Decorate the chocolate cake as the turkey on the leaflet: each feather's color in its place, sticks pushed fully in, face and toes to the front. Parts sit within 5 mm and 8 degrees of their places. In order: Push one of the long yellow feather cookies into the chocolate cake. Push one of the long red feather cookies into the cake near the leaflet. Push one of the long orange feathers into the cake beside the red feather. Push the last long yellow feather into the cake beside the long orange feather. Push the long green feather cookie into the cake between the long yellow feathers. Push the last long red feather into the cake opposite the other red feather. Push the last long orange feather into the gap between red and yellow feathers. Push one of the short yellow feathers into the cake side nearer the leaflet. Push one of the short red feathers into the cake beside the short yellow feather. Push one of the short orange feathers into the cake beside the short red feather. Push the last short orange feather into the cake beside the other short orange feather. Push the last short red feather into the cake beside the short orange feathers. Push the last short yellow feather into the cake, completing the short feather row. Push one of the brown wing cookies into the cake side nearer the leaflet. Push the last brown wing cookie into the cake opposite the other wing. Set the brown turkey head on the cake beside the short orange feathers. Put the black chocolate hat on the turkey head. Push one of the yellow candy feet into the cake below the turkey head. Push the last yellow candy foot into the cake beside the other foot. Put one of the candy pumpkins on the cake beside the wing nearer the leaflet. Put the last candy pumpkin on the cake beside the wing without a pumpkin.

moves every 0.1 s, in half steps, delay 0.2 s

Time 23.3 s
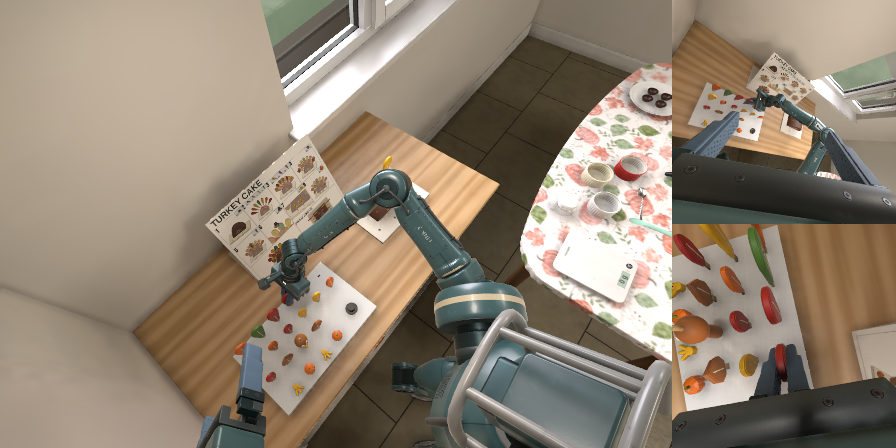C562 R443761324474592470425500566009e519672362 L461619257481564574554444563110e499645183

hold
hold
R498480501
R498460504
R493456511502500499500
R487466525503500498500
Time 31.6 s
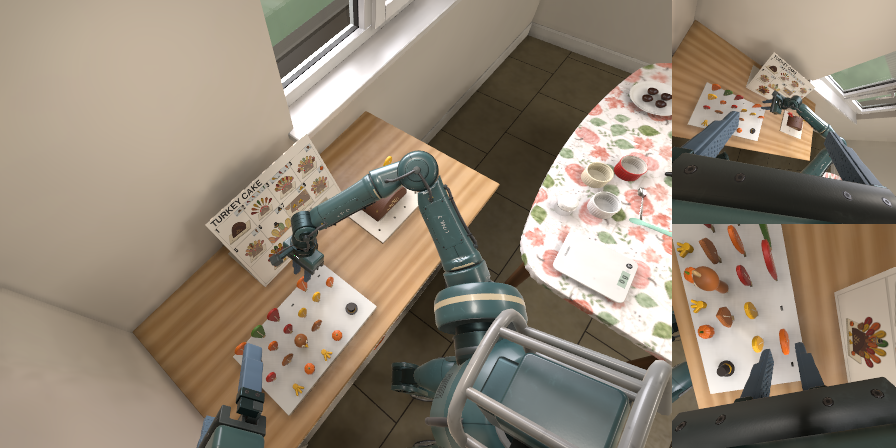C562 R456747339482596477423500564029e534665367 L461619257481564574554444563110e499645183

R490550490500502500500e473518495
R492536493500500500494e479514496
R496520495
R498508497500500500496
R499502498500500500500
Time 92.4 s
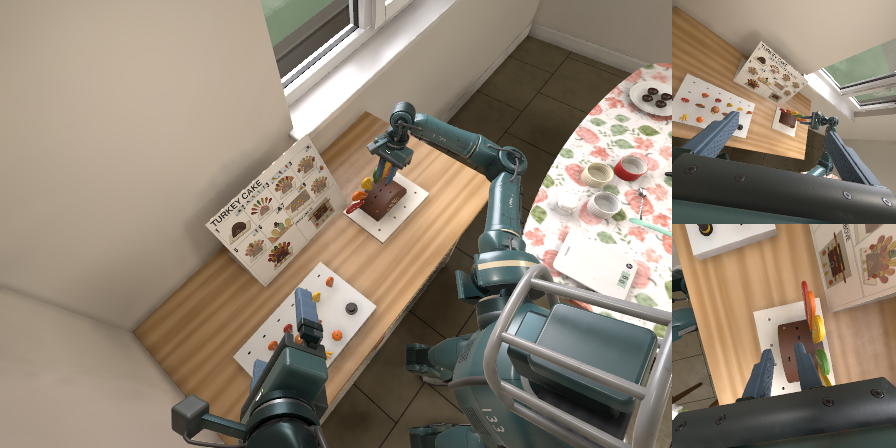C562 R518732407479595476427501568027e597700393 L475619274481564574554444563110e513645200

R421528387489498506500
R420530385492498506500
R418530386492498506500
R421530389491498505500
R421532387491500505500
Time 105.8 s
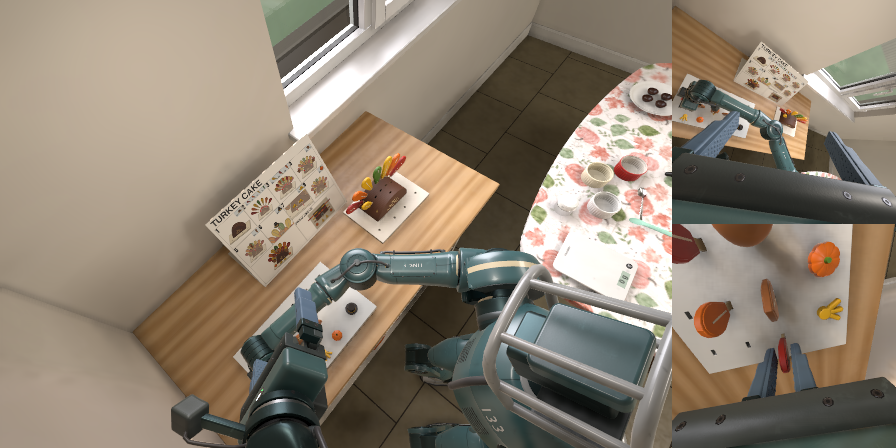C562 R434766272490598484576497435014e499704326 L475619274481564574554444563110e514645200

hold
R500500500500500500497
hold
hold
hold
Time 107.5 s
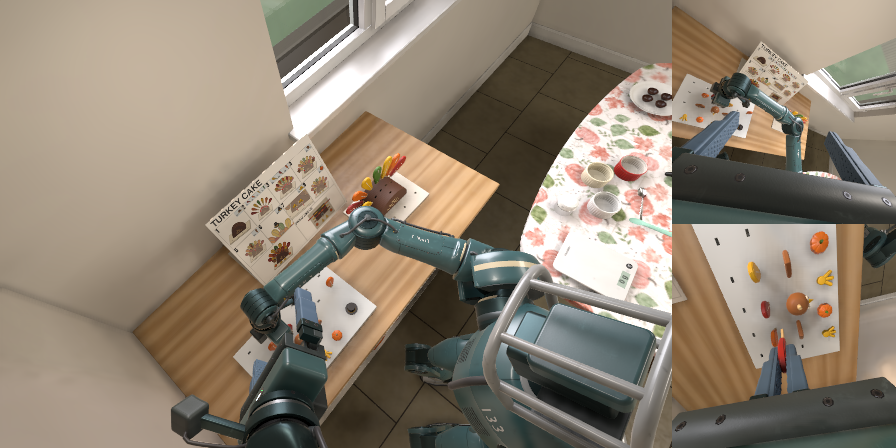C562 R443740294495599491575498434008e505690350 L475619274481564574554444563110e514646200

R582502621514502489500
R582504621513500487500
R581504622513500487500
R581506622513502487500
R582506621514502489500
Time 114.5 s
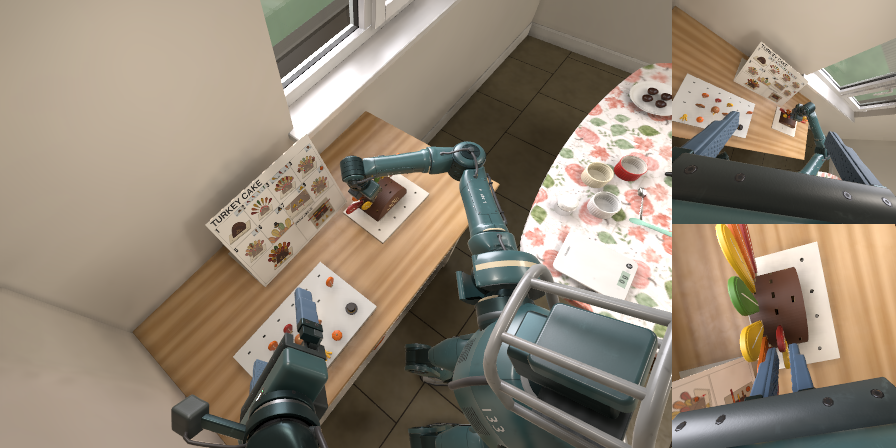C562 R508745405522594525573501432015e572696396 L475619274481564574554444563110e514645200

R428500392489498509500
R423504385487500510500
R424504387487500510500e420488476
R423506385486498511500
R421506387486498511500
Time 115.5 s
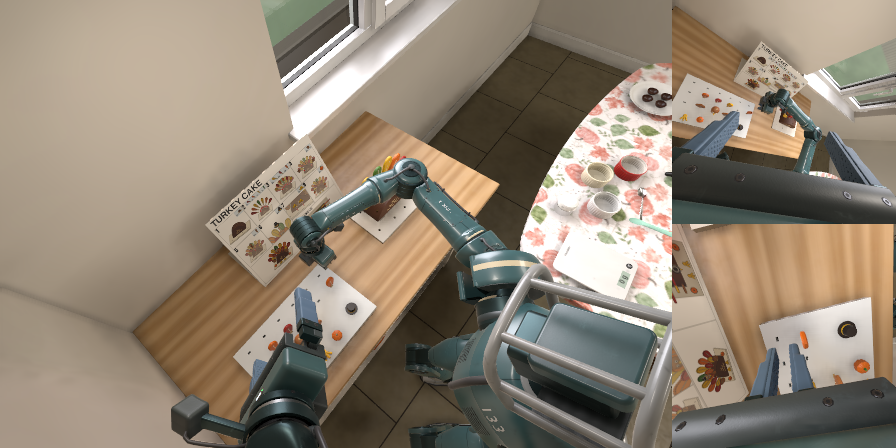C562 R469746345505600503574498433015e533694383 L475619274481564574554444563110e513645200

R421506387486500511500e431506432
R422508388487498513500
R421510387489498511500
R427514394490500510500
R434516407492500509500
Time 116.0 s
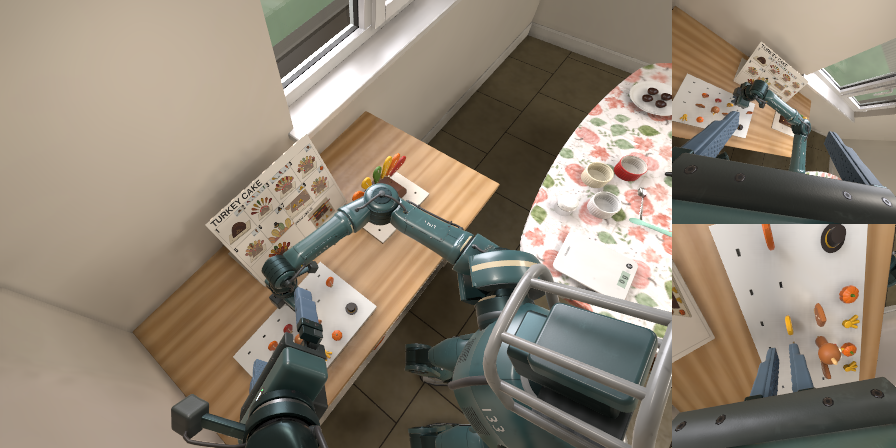C562 R448748314495599490575497434015e514695365 L475619274481564574554444563110e513645200

R450522433
R469530461
R485524484500500503500
R495512497
R498502501
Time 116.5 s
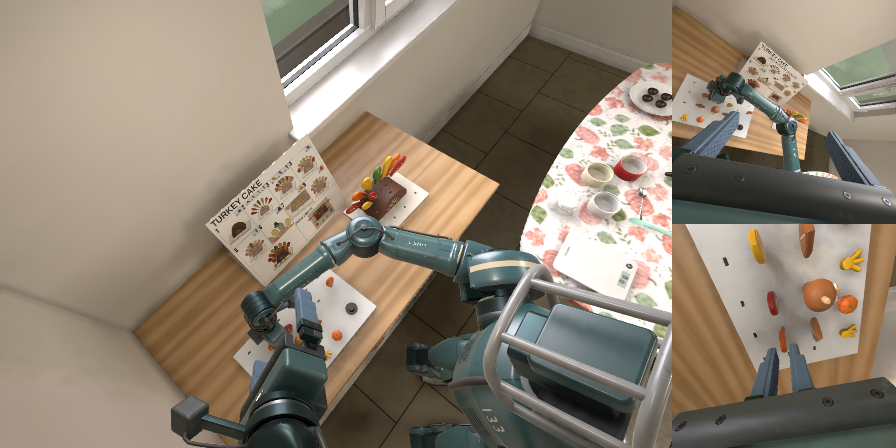C562 R436754294491599486576497435015e503698345 L475619273481564574554444563110e513645200

hold
R498500501500500500504
R497510500
R496526498497500500500
R495540497
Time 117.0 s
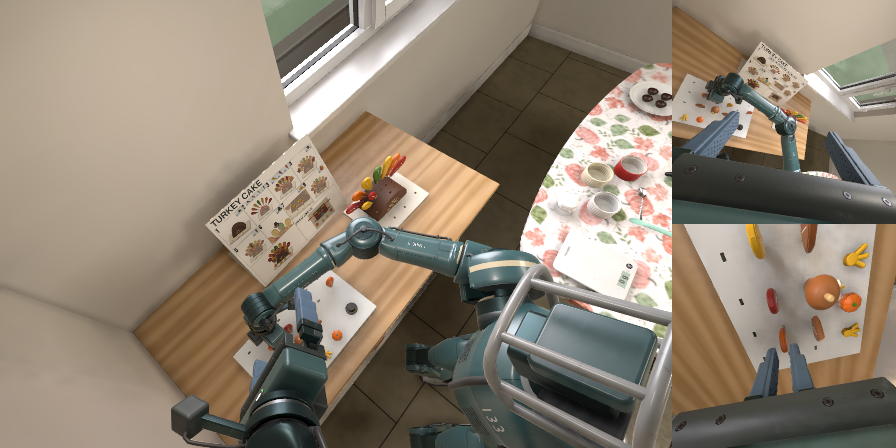C562 R435755294491598485576498435015e503699344 L475619274481564574554444563110e513645200

R494546492
R497542492
R496524495
R499512498
hold
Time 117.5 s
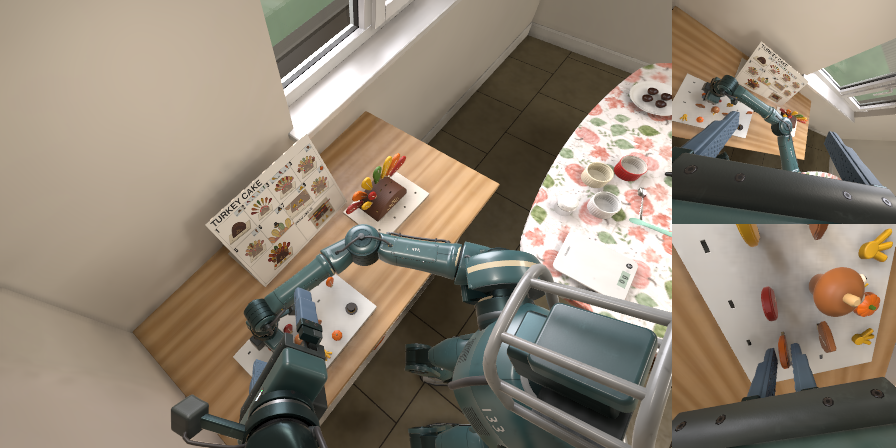C562 R434765293491598484576497435019e502704342 L475619273481564574554444563110e513645200

hold
R500498500500500500494
hold
R500500500500500500496
hold
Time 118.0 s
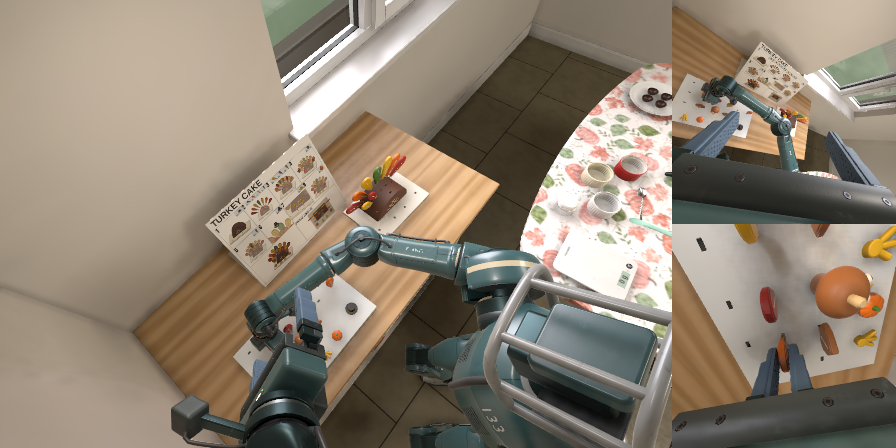C562 R434766293491598484576497435013e502705341 L475619274481564574554444563110e513645200

R500500500500500500497
hold
hold
hold
R498476501
R501450504
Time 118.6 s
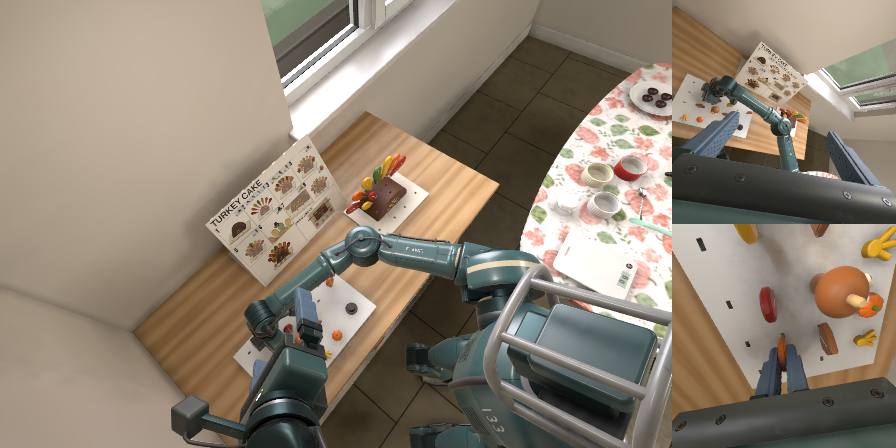C562 R434766292491598484576497435008e502705341 L475619274481564574554444563110e513645200

R506420513
R514404527502500499500
R528402542
R540414558503500498500
R555436576
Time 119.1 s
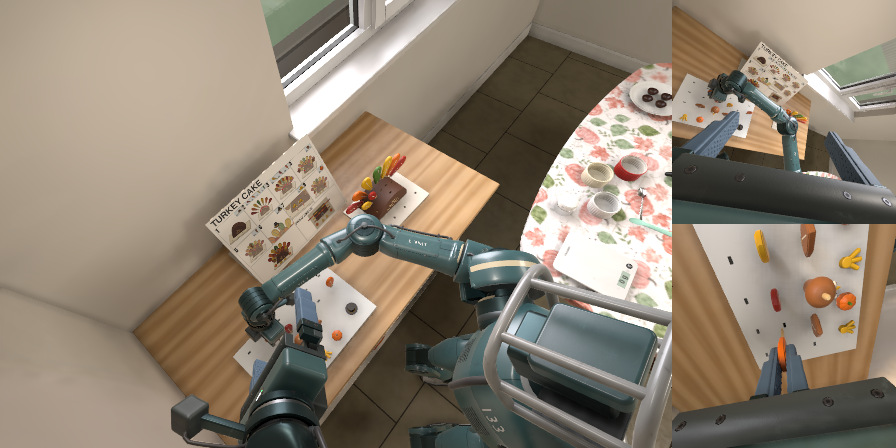C562 R435751296491598485575497435008e503697345 L475619274481564574554444563110e513645200

R569456591503500498500
R578476599505502496500
R580486602505502496500
R583494605505500496500e584496584
R584498604505500496500
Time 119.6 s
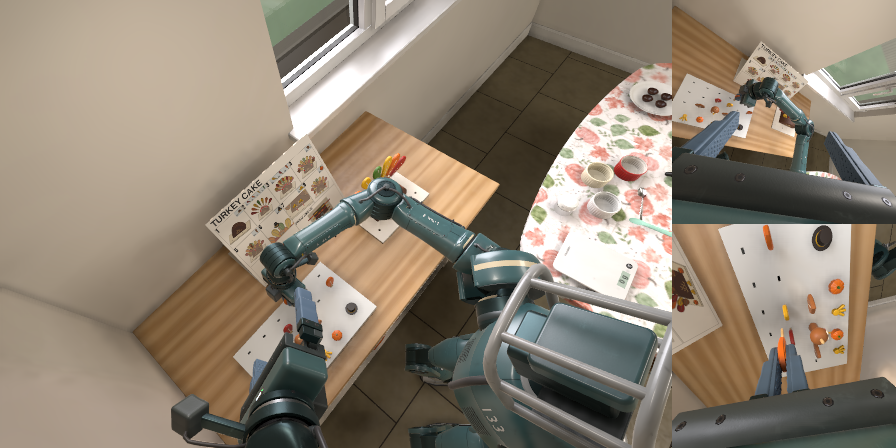C562 R452734319492599488575498434008e515691367 L475619274481564574554444563110e513645200

R584500604505502496500
R583500603505502496500
R582502604505502496500
R582502604503500495500
R584502604503500495500
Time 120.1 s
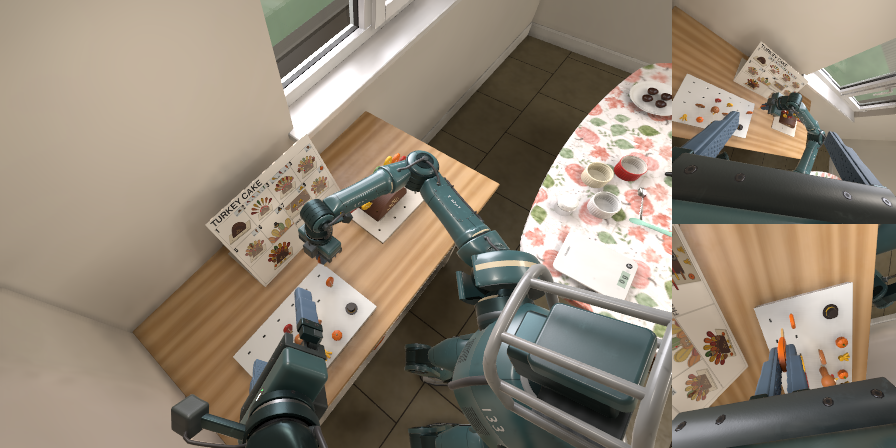C562 R474733347494599492574499433008e540691387 L475619274481564574554444563110e514645200

R583502603505502496500
R582502604505502496500
R582502604505502496500
R580504605505502496500
R578504606
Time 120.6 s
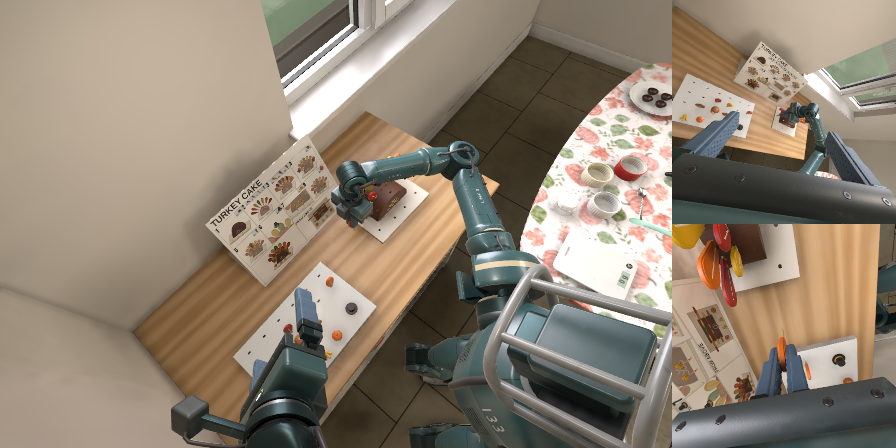C562 R496733376497600496573500432008e567695396 L475619274481564574554444563110e514645200

R572506604503500498500
R564512605e555512492
R543520596503500498500e532512495 Le500500500
R523528584
R504532558
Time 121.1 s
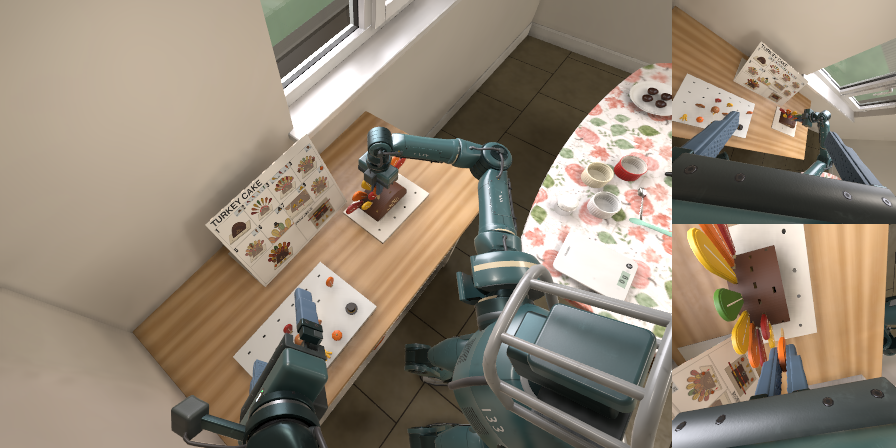C562 R515736405498600499573500431008e588697395 L475619273481564574554444563110e514646200

R498532532
R497518512
R498506504
hold
hold
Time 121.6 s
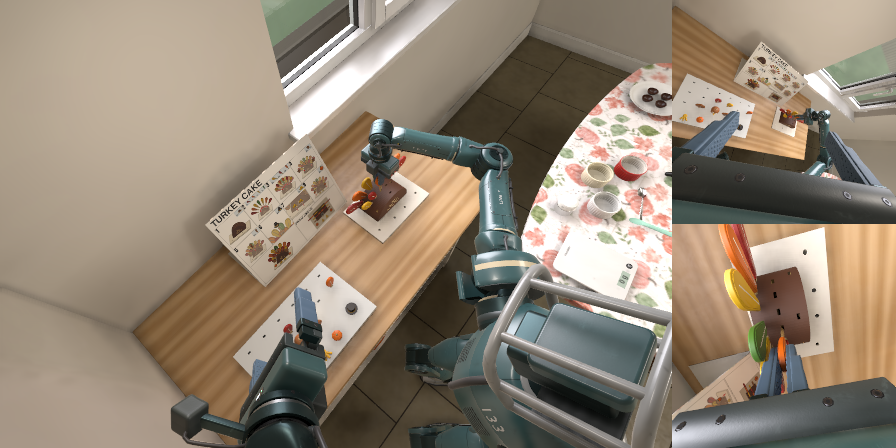C562 R517742416499600500573500431008e589698395 L475619274481564574554444563110e514645200

hold
hold
R499500498
hold
R499500498
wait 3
R500502500
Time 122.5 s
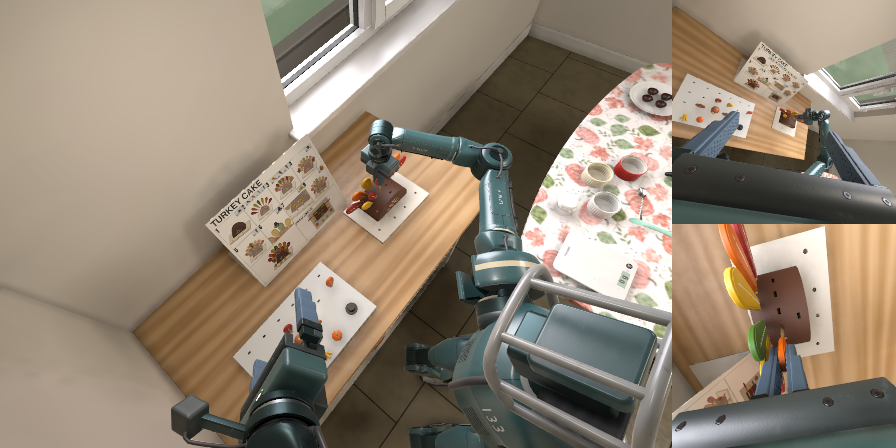C562 R516742415499600500573501431008e588698395 L475619274481564574554444563110e514645200

R503506500501502502500
R503508500
R503508500
R500508500
R501508502
R501510502
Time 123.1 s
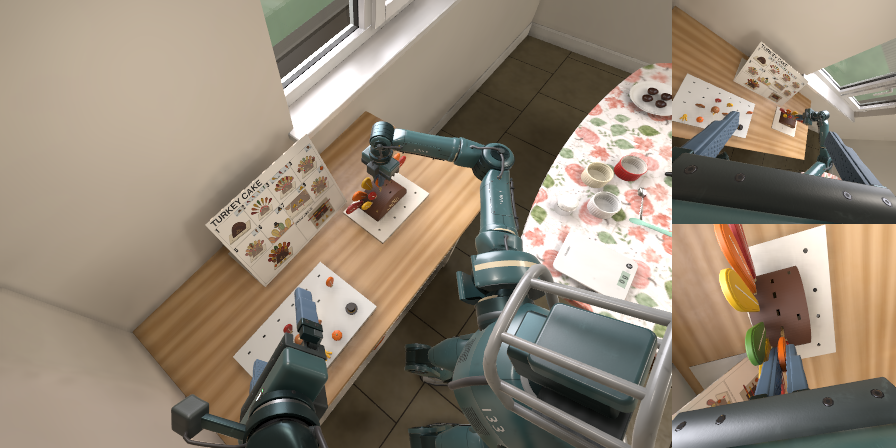C562 R517744416498600500572501431008e589698395 L475619274481564574554444563110e514645200

R501512502
R501512502
R501512502
R501510502
R501510502
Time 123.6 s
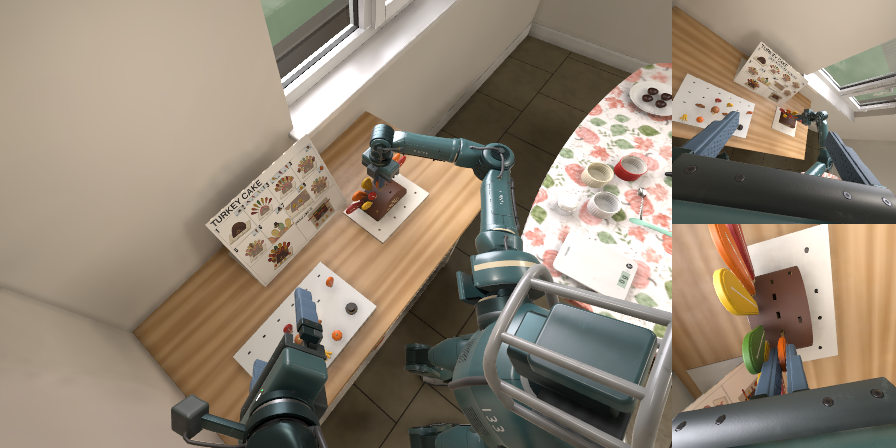C562 R517747416498600500572501431008e590698395 L475619274481564574554444563110e514645200

R501512502
R501512502
R501510502
R501510502
R501512502
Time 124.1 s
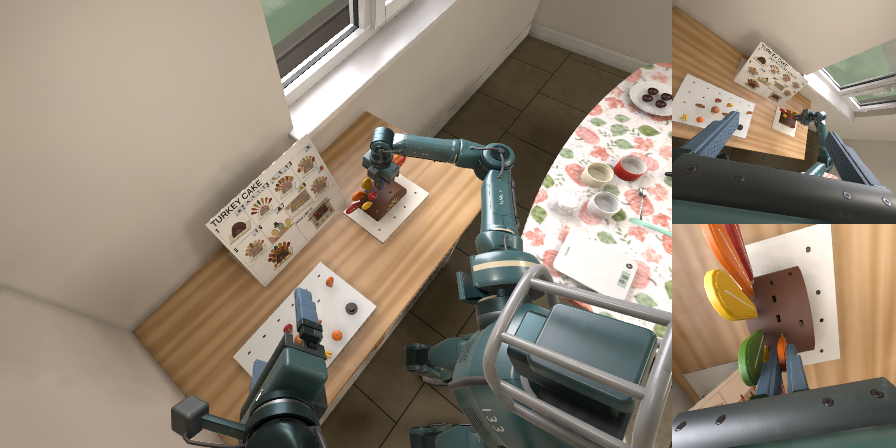C562 R517750416499600500572501431008e590698395 L475619274481564574554444563110e514645200

R501510502
hold
R500500500
hold
hold
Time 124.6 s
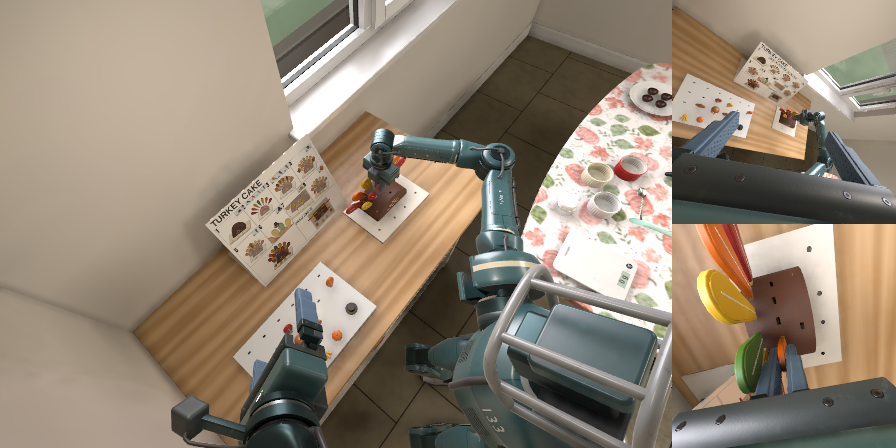C562 R518752417498600500572501431008e591698395 L475619273481564574554444563110e514645200

hold
hold
hold
R500500500500500500507
hold
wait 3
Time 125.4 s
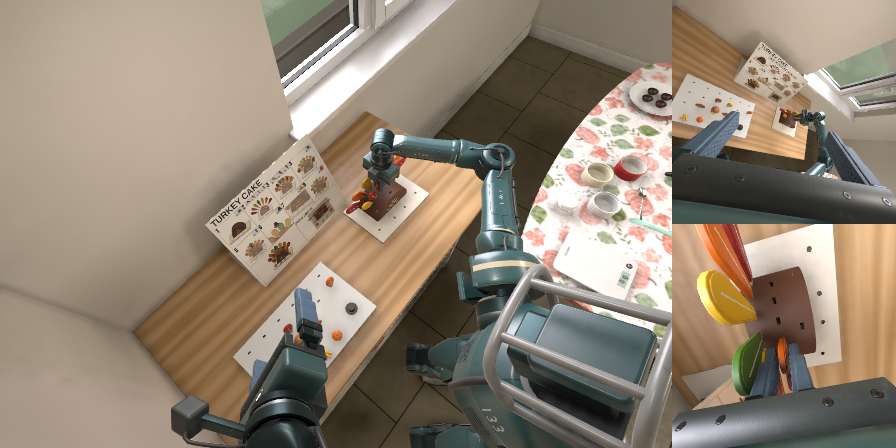C562 R518751417498600500572501431015e591698395 L475619274481564574554444563110e514645200

hold
R500490500
R502466499
R501450494
R496454485
R485466468
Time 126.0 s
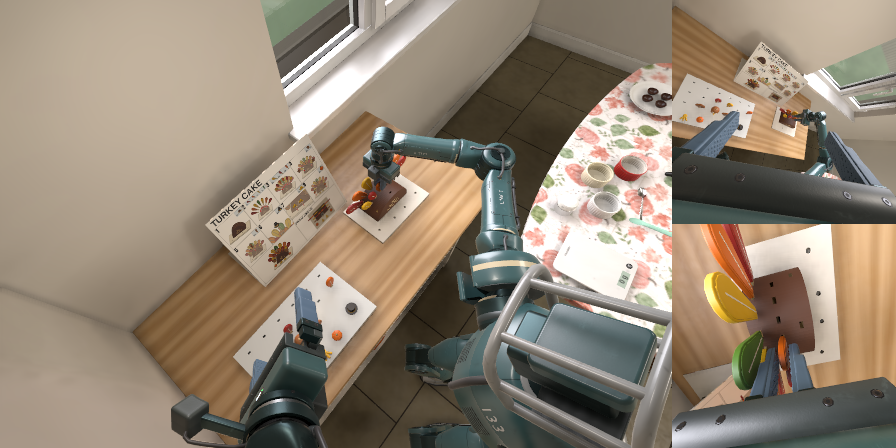C562 R518750417499600500572501431015e591698395 L475619274481564574554444563110e514645200

R467482442
R452496416499498498500
R440506395
R431512383499498498500
R430514382499498498500
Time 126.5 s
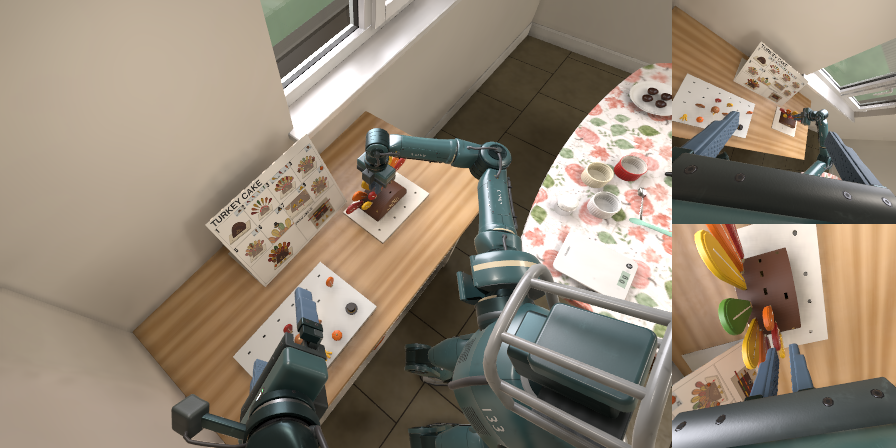C562 R511741404499600500573501431015e586697396 L475619274481564574554444563110e514645200

R430516379499496498500
R432516381
R430516382497498500500e399494485 Le500500500
R430518382497498500500e395492476
R432520388497498500500e400496469
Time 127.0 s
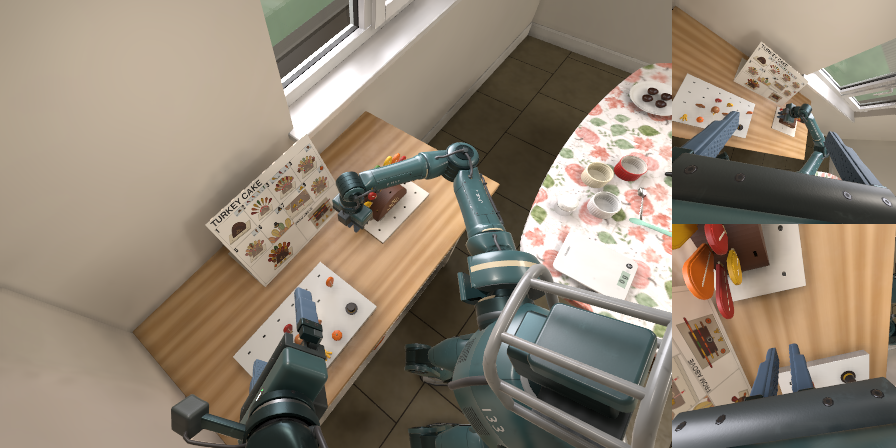C562 R493745372500600499574499433015e565696395 L475619274481564574554444563110e514645200

R441526399
R454528419498498501500
R472534448
R486530476
R494516492
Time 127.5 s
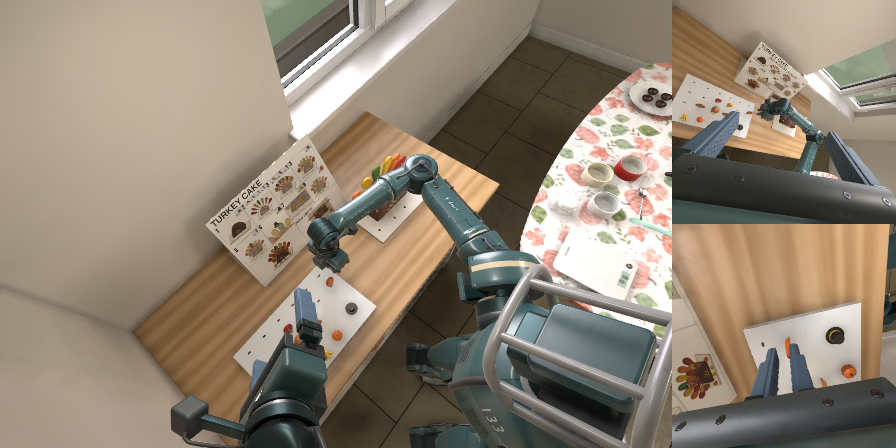C562 R477751343501600498575497434015e539696387 L475619273481564574554444563110e514645200

hold
hold
R501500502
hold
hold
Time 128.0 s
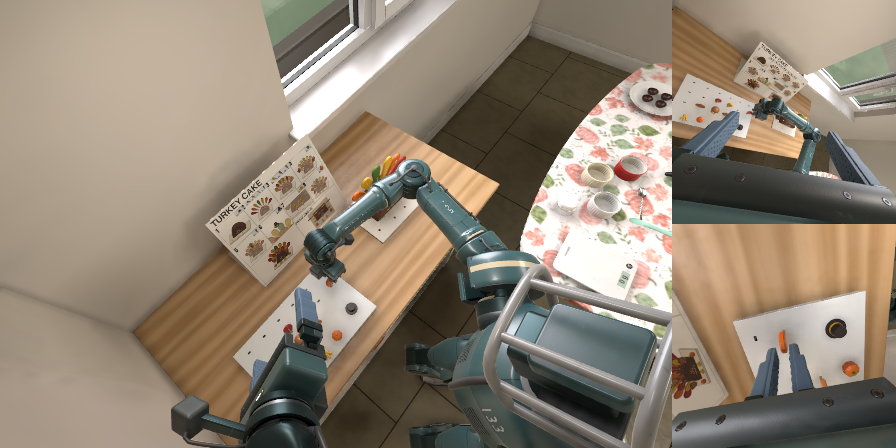C562 R475755340501600497576498435015e536698385 L475619274481564574554444563110e514645200

R501500502
hold
hold
hold
R497518500500500497504
R495536497
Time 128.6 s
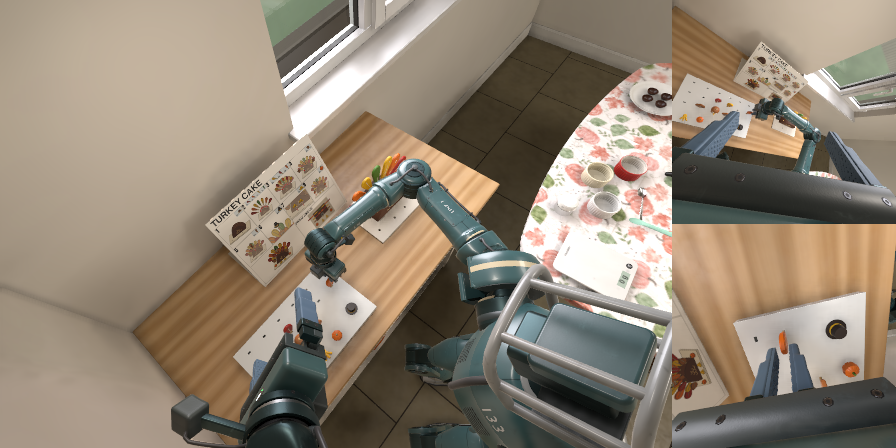C562 R476755340501600497576498435015e537698385 L475619274481564574554444563110e514645200

R498548497500502497500
R499546498
R502534499
R500520500
R500508500
